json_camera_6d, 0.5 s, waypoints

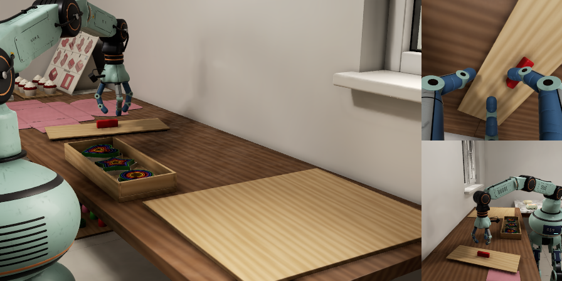R -304 -99 1901, 0 97 26, -35 -24 90, 54, tips 0 -35 146, 30 18 146, -30 17 146. Base. Camera 1325, 0 -97 -26
{"arm": {"position": [-0.304, -0.099, 1.901], "rotation": [-0.936, 0.089, -0.340, -0.352, -0.240, 0.905], "gripper": 0.054, "thumb": [0.000, -0.035, 0.146], "index": [0.030, 0.018, 0.146], "middle": [-0.030, 0.017, 0.146]}, "base": [0.000, 0.000, 0.000]}

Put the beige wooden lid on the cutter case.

{"arm": {"position": [-0.303, -0.100, 1.899], "rotation": [-0.936, 0.088, -0.340, -0.352, -0.242, 0.904], "gripper": 0.055, "thumb": [0.000, -0.035, 0.146], "index": [0.031, 0.018, 0.146], "middle": [-0.031, 0.017, 0.146]}, "base": [0.054, 0.001, 0.000]}
